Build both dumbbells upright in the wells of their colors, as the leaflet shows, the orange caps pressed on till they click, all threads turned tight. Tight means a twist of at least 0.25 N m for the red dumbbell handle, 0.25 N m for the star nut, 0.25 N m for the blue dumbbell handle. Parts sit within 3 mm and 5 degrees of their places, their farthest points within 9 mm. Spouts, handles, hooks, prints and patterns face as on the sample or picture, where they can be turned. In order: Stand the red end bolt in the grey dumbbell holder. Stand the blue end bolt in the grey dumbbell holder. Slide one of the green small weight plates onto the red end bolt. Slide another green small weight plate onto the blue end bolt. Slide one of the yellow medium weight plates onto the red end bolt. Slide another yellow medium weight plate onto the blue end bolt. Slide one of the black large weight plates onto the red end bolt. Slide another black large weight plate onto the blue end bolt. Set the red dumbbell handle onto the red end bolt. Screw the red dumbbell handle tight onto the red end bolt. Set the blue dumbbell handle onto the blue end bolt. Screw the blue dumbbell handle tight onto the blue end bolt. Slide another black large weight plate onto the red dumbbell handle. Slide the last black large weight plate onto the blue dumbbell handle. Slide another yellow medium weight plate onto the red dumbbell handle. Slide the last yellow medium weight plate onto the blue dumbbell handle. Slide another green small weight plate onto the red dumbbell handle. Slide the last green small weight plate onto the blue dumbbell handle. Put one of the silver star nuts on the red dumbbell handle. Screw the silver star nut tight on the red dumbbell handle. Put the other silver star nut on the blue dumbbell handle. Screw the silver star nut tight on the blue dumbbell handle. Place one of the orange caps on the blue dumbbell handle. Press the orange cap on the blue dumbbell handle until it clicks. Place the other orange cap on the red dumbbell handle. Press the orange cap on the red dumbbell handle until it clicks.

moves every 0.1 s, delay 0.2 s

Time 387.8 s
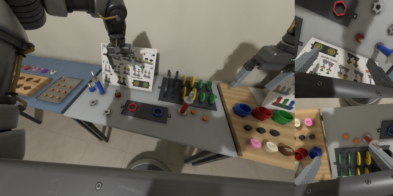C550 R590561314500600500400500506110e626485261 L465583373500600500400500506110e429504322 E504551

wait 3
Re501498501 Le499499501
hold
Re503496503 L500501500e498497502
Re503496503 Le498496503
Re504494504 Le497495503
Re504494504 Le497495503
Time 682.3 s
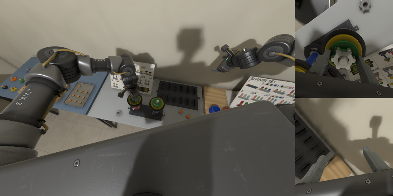C561 R614616377508575566555441560084e651549287 L475657335500600500428500570061e423564316 E486562

L500500499500476500500
L500500500500492500500
hold
L500500500500500500460
L500500500500501500460
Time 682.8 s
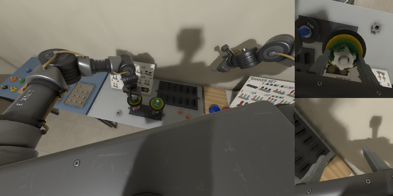C561 R614616377508575566555441560084e651549287 L475657335500600500403500525061e423565316 E486562

L500500500500501500460
hold
L499500500500500500460
L499500499500500500490
L499500499500512500490
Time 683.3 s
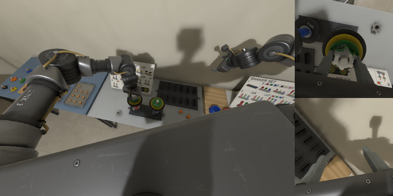C561 R614616377508575566555441560084e650549287 L475657335500600500403500525046e423565316 E486562

L500500500500533500490
L500500500500551500500e505485503
L500500500500557500500
L499500500500558500500
L499500500500558500500
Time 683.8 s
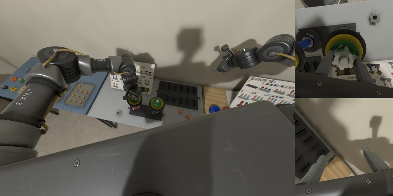C561 R614616377508575566555441560084e651550287 L475657335500600500426500568046e424560317 E486562

L499500500500559500500e509483503
L499500500500558500500
L499500500500558500500
L499500500500558500500
L499500500500559500500
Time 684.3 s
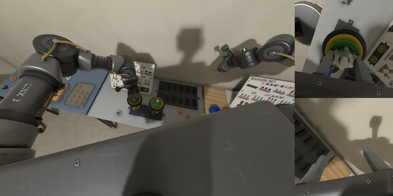C561 R614616377508575566555441560084e650549287 L475657335500600500508500600046e427554318 E486562

L499500501500558500500e506492501
L499500501500558500500e503497501
L499500501500558500500e502499501
L499500501500558500500e499501499
L500500501500558500500e500501499
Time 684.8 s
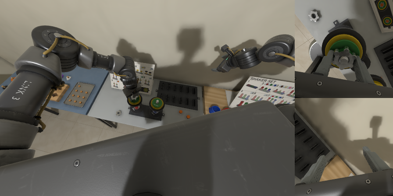C561 R614616377508575566555441560084e650550287 L475658335500600500588500547046e430550318 E486562

L500500501500558500500e501500500
L500500501500558500500e501500500
L500500501500558500500
L500500501500558500500e501500500
L500500500500558500500e499502500
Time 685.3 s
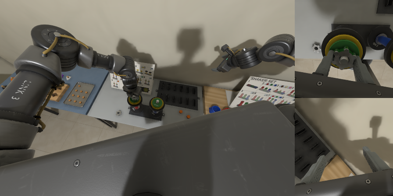C561 R614616377508575566555441560084e651549287 L475657335500600500587500450046e430549318 E486562

L500500500500559500500e499502500
L500500500500559500500e501501501
L500500500500558500500
L500501500500557500500e502500501
L500501500500558500500
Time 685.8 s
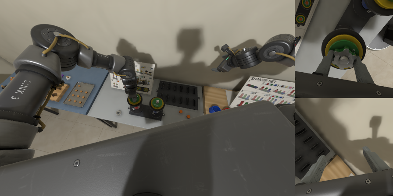C561 R614616377508575566555441560084e651549287 L475658335500600500494500400046e431549318 E486562

L500500500500546500500
L500500500500525500500
hold
hold
hold
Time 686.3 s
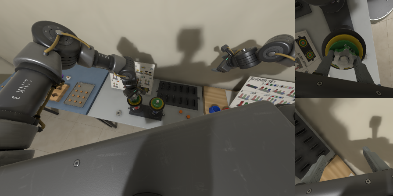C561 R614616377508575566555441560084e651550287 L475658335500600500430500428046e432547318 E486562

L500500500500500500515
hold
hold
hold
L500500499500488500500
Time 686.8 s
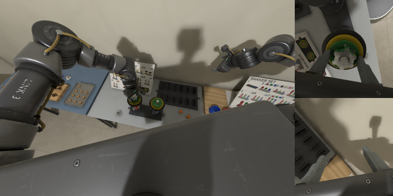C561 R614616377508575566555441560084e651550287 L475658335500600500430500429061e432547318 E486562

L500500499500467500500
L500500500500449500500
L499500500500443500500
L499500500500442500500
L499500500500442500500
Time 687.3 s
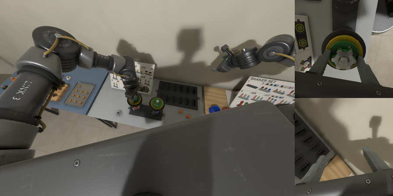C561 R614616377508575566555441560084e650550287 L475658335500600500471500404061e430550318 E486562

L500500500500441500500
L500500499500442500500
L500500500500442500500
L499500501500442500500
L500501500500442500500
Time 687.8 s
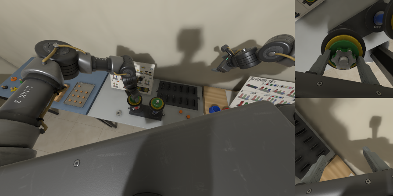C561 R614616377508575566555441560084e650550287 L475658335500600500573500431061e424560317 E486562

L500501499500442501500e498509498
L500500499500442501500e502503500
L500499500500443500500e501496501
L500500500500442500500
L499500500500442500500e499498500
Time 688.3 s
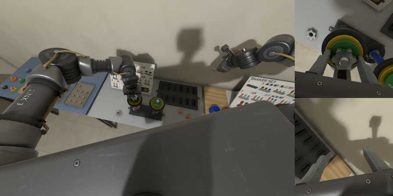C561 R614616377508575566555441560084e650549287 L475658335500600500597500525061e424564316 E486562

L500500500500442500500
L500499500500443500500e502497501
L500500499499442500500
L500500500500442500500e502497501
L500501500500442500500
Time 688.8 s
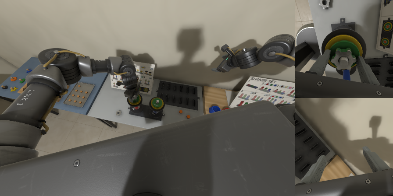C561 R614616377508575566555441560084e651550287 L475658335500600500540500592061e423565316 E486562

L500499500500441500500e501497501
L499500499499442500500e499498500
L499499500500442500500e501496501
L500500500500441501500
L500500500500442501500e500504499
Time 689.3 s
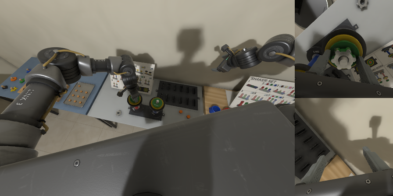C561 R614616377508575566555441560084e651549287 L475658335500600500436500577061e423564316 E486562

L500500499500454500500e502498501
L499500500500475500500
L500500500
hold
L500500500500500500460
